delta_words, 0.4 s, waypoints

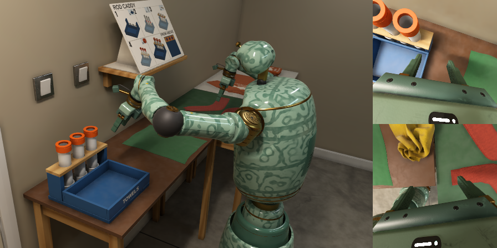R 230 632 1771, -23 97 9, 28 -2 96, 107. L -225 592 1229, -48 87 13, 34 5 94, 64. Base. Camera 805, 3 42 91, 100 -7 0

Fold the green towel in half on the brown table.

R left 107 down 21 near 22 tipaway 5 ccw 24 tipleft 4 close 24 L right 24 down 74 away 67 tipnear 6 cw 28 tipright 2 close 12 B500500500
